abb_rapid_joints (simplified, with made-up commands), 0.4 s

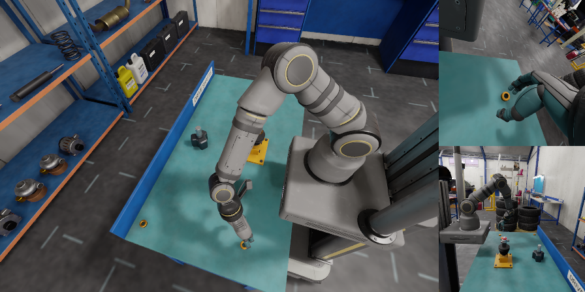R joints -3 44 37 116 4 37 -100, 268 244 72, 1 -19 -98, -66 73 -15, 45, tips 13 11 104, 18 68 105, 4 69 105. Torso joints 579. Base. Camera 266 417 747, 21 -55 -81, -95 -31 -4
MoveAbsJ [-2.7,43.5,36.9,116.4,4.2,37.0,-99.5], v10, fine, tool0;
g_MoveTo 45.2;
Set_thumb [13.1,10.5,104.5];
Set_index [18.1,68.0,105.5];
Set_middle [4.0,68.6,105.1];
Set_torso [579.1];
Set_base [0.0,0.0,0.0];

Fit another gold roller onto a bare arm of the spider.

MoveAbsJ [5.0,54.4,42.5,119.2,7.5,23.4,-108.6], v150, fine, tool0;
Set_thumb [13.2,11.1,104.5];
Set_index [18.1,67.7,105.5];
Set_base [0.1,0.1,0.0];
